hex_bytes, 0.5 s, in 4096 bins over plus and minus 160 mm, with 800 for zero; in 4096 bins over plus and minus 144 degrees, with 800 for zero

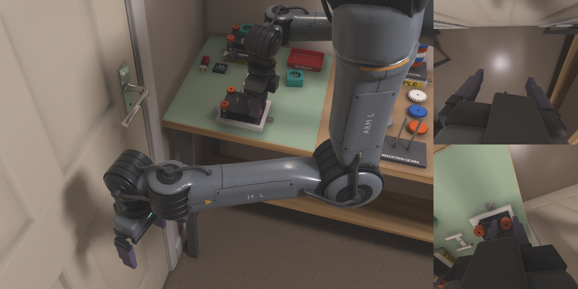R 109 788 883, 0 100 0, -44 0 -90, 31. L -146 782 475, 0 100 0, 47 0 88, 94. Base. Camera 852, 0 72 69, 100 0 0

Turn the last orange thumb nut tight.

7F87FF7FD8008007FDCC5800800800800800800000800800800
